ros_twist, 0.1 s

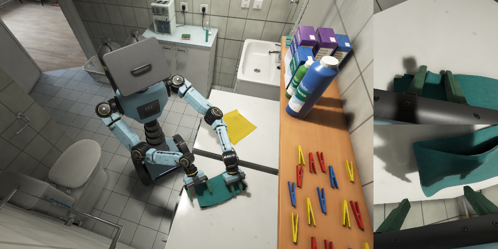R 660 51 910, 78 -3 -62, 3 100 0, 105. L 742 246 884, 70 -11 -71, -18 -98 -3, 35. Camera 901 -129 1975, -53 26 -81, 47 88 -3

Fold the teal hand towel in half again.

right_twist: {linear: {x: 0.000, y: 0.000, z: 0.000}, angular: {x: 0.00, y: 0.00, z: 0.00}}
right_gripper: {position: 0.105}
left_twist: {linear: {x: -0.003, y: -0.016, z: 0.002}, angular: {x: 0.18, y: -0.02, z: 0.00}}
left_gripper: {position: 0.033}
